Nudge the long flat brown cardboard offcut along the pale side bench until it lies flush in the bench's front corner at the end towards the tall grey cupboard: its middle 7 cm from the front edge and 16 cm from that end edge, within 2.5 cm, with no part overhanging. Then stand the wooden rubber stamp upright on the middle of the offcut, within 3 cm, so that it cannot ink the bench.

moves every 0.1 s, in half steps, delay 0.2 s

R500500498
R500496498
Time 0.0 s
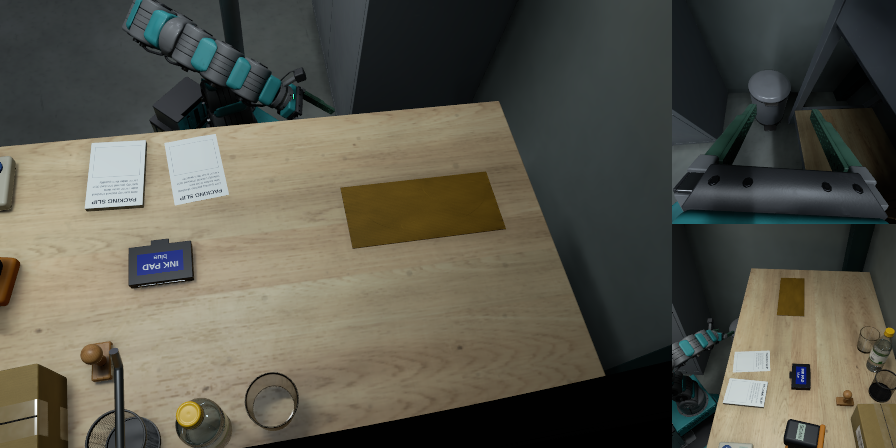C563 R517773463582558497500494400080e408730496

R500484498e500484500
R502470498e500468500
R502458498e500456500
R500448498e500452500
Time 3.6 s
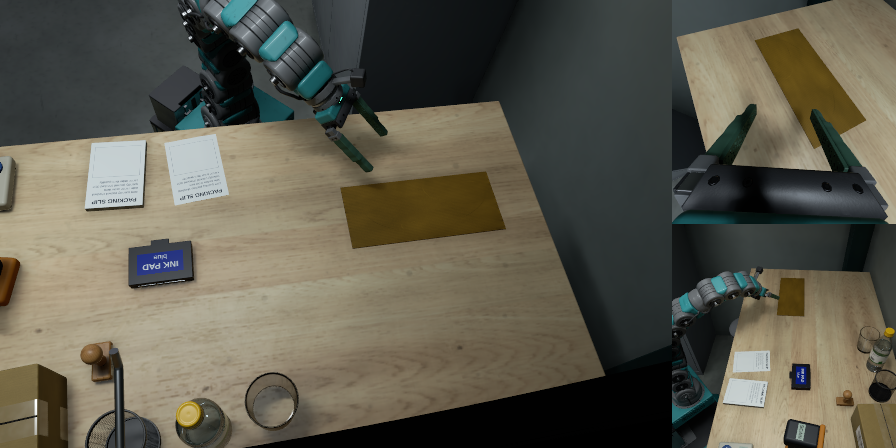C563 R536711397567570475465500406080e453680464

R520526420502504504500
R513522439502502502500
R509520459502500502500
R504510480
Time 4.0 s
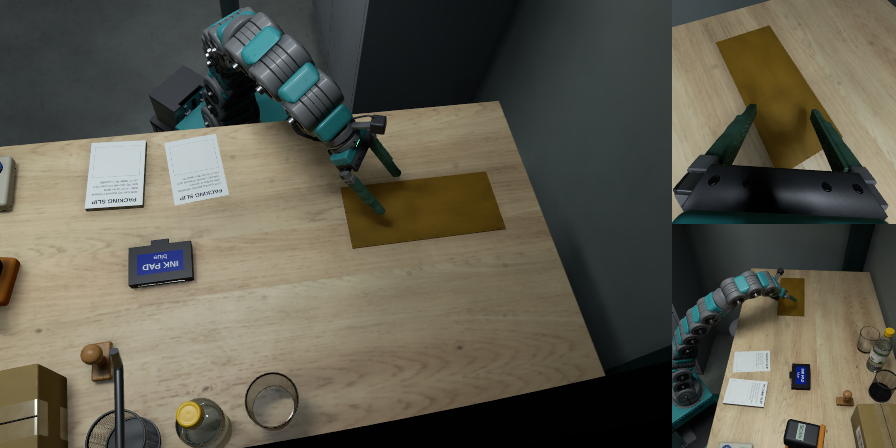C563 R541716378562574474462500408080e466686445

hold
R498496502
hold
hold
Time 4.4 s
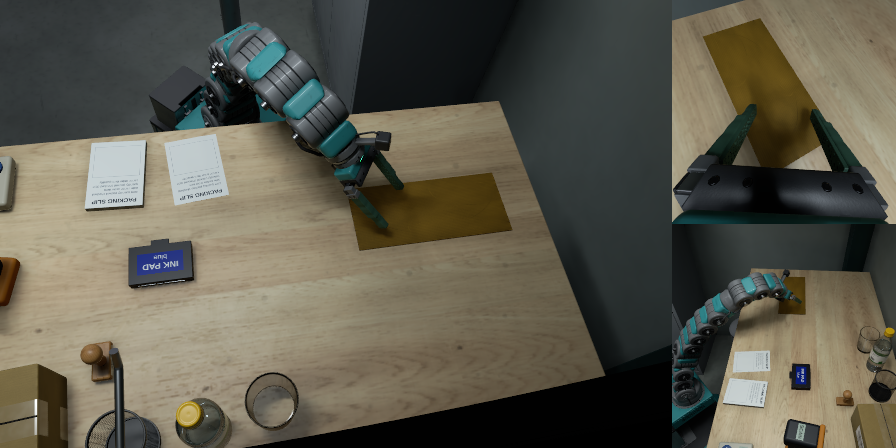C563 R542719374562574475462501407080e470690439

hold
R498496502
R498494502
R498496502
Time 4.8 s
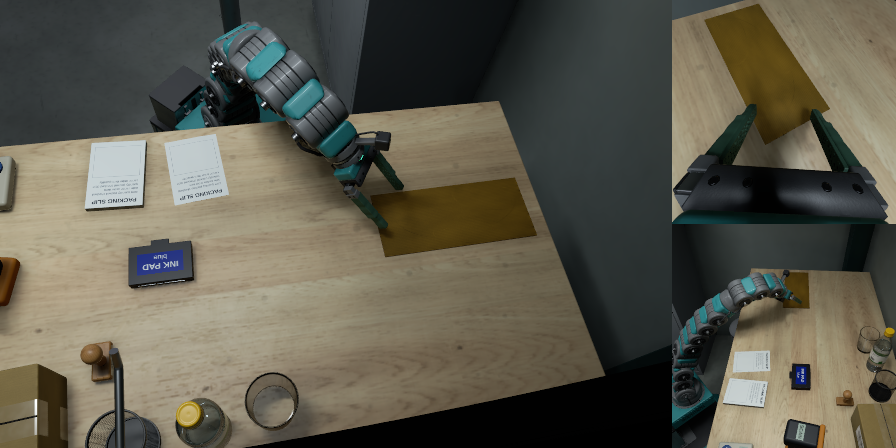C563 R542719374562574475462500407080e470689440

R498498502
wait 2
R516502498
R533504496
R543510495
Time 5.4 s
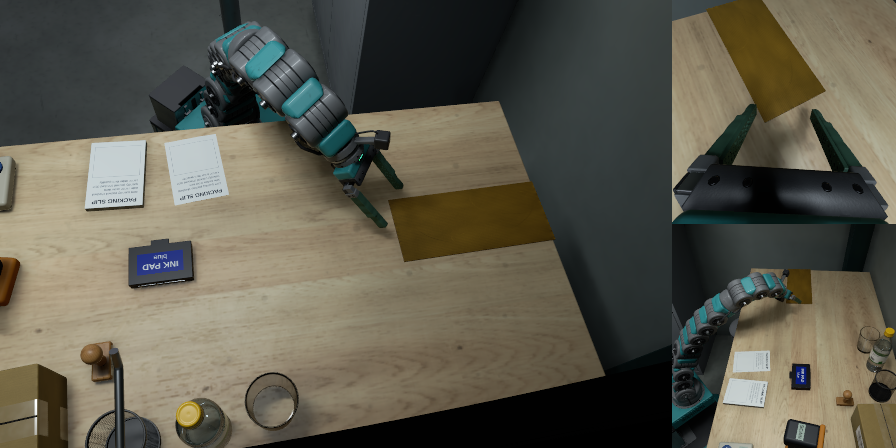C563 R542718374562574475462500407080e469689440

R543514495
R533518496
R518516498
R506508501
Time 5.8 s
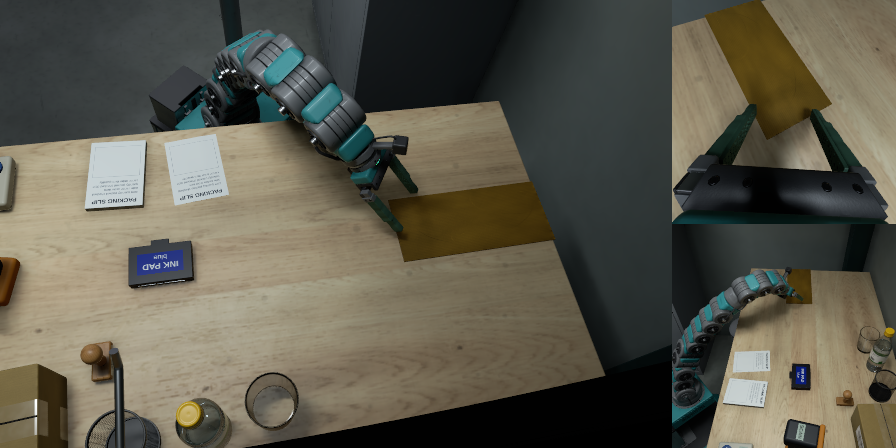C563 R551720373562575475462500407080e477692437

hold
hold
hold
hold
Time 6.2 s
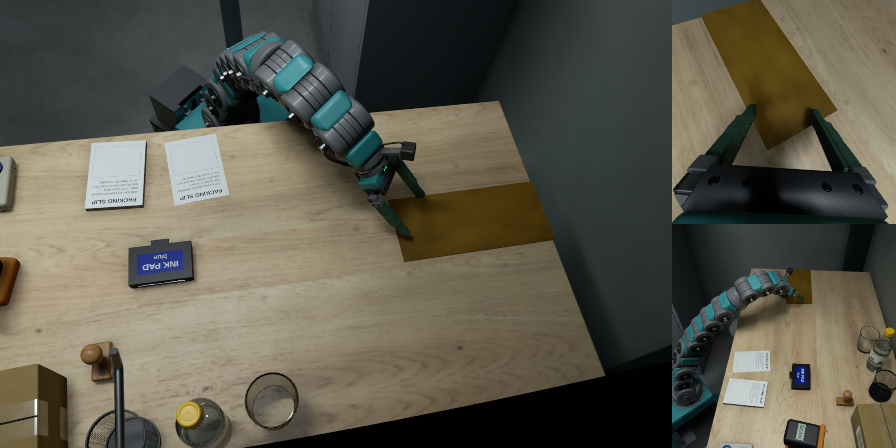C563 R553723373562574475462500408080e478693437

hold
R498504502
R498508502
R500508500
R500508500
R498508500
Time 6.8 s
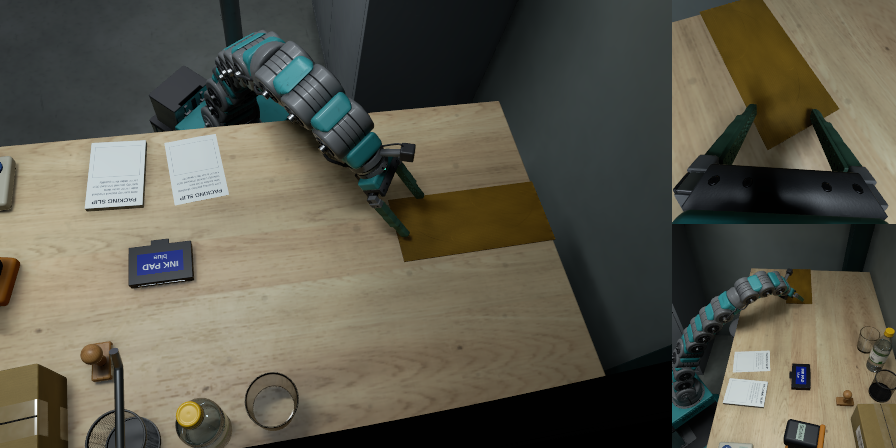C563 R553724373562574475462501407080e477693437

R498508500
R498512500
R498498500
hold
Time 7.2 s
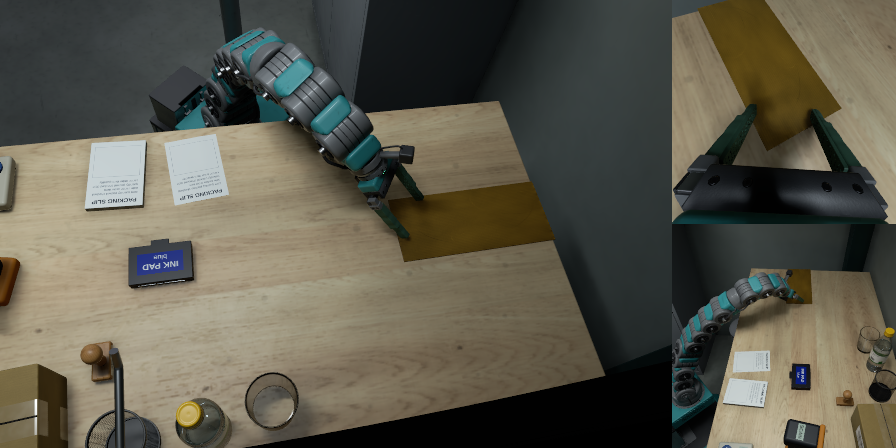C563 R554726373562574475462500407080e477693438

hold
hold
R498500502500500500500
hold
